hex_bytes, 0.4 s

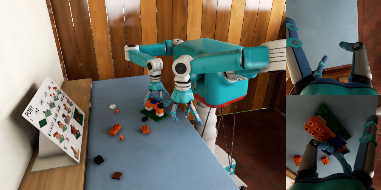R 44 552 1078, -1 100 0, 63 1 -78, 0, tips 0 -7 107, 91 0 113, 0 5 105, -92 0 112. L 133 450 725, 0 100 0, 78 1 63, 46, tips 0 29 123, 96 0 108, 0 -30 123, -92 0 112. Base. Camera 651, -2 43 90, 100 5 0

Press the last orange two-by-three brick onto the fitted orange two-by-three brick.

80080576D800800800E848007AF83786E8007A38008798537CA8007CF800800800800800800A25800800800800800800800800800800800800800800800
